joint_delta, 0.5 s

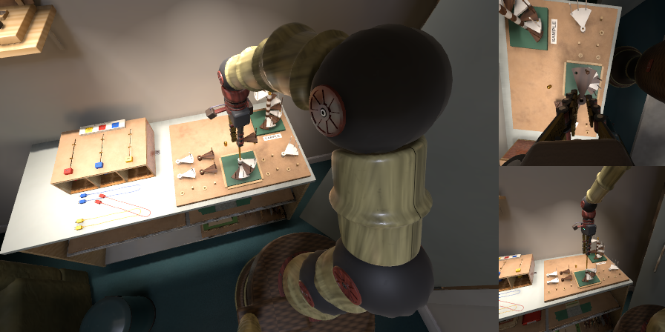R joints -14 2 26 100 0 51 92, 523 126 237, 1 0 -100, -98 -21 -1, 17. Torso joints 251. Camera 42 181 876, 49 -10 -86, -19 -98 0

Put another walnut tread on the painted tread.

R500506509503500481500483
